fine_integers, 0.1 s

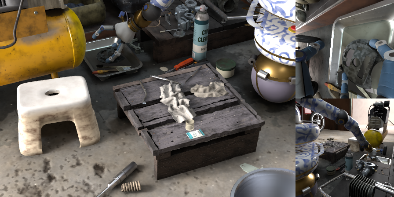R 782 122 62, 73 15 -66, -65 -13 -75, 117, tips 0 -60 147, 60 35 146, -60 35 146. Camera 96 1544 949, 27 -76 -59, -94 -33 0
78201,12153,6208,-18603,15142,-6800,11696,0,-5991,14686,6039,3502,14585,-6035,3493,14610

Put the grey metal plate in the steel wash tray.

78724,11947,5849,-18925,14258,-6489,10163,0,-5934,14688,548,2644,13781,-629,2406,13810
